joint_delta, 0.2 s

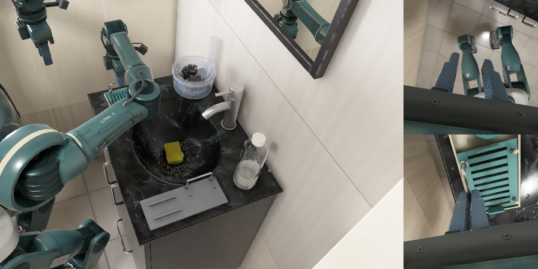R joints 86 9 -87 68 -94 91 -91, 532 -15 878, 0 0 -100, -52 -85 0, 4. L joints 118 27 -84 111 -60 98 -118, 329 60 1082, 0 1 -100, -43 -90 0, 34. Torso joints 327. Base. Camera -149 -677 1758, 57 27 -78, 53 -85 9

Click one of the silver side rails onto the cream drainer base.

R497500498497500498498496 L500500500498500501498500 B500500500
